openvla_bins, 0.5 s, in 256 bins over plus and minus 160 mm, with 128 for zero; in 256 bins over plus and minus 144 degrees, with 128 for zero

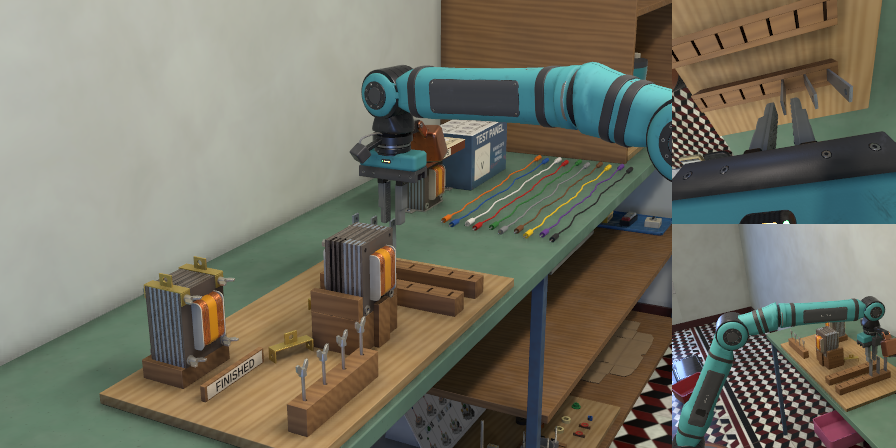R 102 -14 1684, 2 95 31, -86 -14 50, 18. Base. Camera 653, -3 -95 -31

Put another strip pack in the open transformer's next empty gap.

127 128 126 128 128 128 41 128 128 128
